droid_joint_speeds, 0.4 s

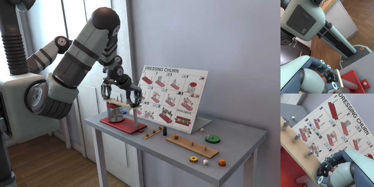R joints 149 24 39 128 45 8 2, 473 -150 136, 2 0 -100, 100 0 2, 19, tips 12 23 104, 21 54 106, 4 55 106, -8 36 47. L joints 126 2 28 70 -2 -90 -137, 475 69 136, -1 1 -100, 94 33 -1, 19, tips 15 -23 104, 21 -55 106, 5 -54 105, -8 -36 47. Torso joints 680. Base. Camera -184 -902 469, 66 70 -27, 72 -69 -7

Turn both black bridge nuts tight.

[0.02, 0.52, -0.14, -0.04, -0.51, -0.13, -1.40, 0.73, -0.003, -0.022, 0.005, 0.000, 0.016, 0.003, -0.004, 0.016, 0.002, 0.000, 0.000, 0.000, 0.05, 0.42, 0.31, 0.33, 0.35, 0.52, 0.61, 0.71, -0.001, 0.022, 0.004, 0.002, -0.015, 0.002, 0.000, -0.015, 0.003, 0.000, 0.000, 0.000, 0.000, 0.000, 0.000, 0.000]
